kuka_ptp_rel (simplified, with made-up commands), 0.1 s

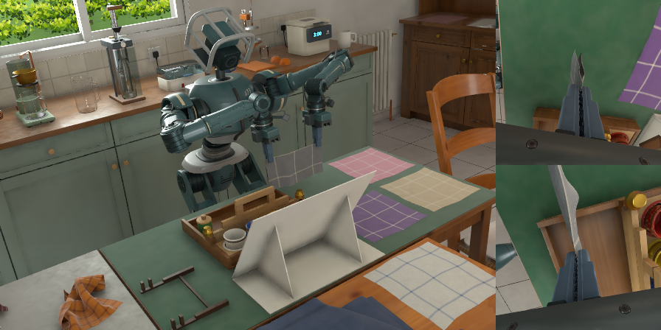R joints 95 28 -78 106 -84 98 -9, 417 -58 188, 7 6 -100, 100 -3 6, 2. L joints 120 43 -108 111 -70 81 -27, 421 155 186, 6 -6 -100, 100 -2 6, 2. Torso joints 302. Base. Camera 1778 -971 901, -78 47 -41, 55 83 -9

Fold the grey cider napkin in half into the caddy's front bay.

R: PTP_REL {A1 -0.19, A2 2.87, A3 0.32, A4 1.79, A5 -0.56, A6 -0.08, A7 -1.58}
R: GRIP(0.4)
L: PTP_REL {A1 -0.33, A2 -2.44, A3 0.48, A4 -0.47, A5 -0.33, A6 -0.84, A7 2.30}
L: GRIP(0.8)
